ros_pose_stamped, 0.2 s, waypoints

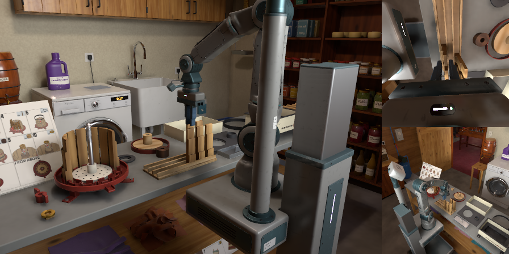R 359 44 946, 0 0 -100, 100 2 0, 16. Base. Camera -539 772 1265, 74 -61 -28, -63 -78 1
pose: {position: {x: 0.3594, y: 0.0444, z: 0.9458}, orientation: {x: 0.698, y: 0.716, z: 0.001, w: 0.001}}
gripper: {position: 0.0164}
base: {forward: 0.0000, left: 0.0000, turn_left: 0.000}

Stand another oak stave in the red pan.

pose: {position: {x: 0.3593, y: 0.0444, z: 0.9272}, orientation: {x: 0.699, y: 0.716, z: 0.000, w: 0.000}}
gripper: {position: 0.0283}
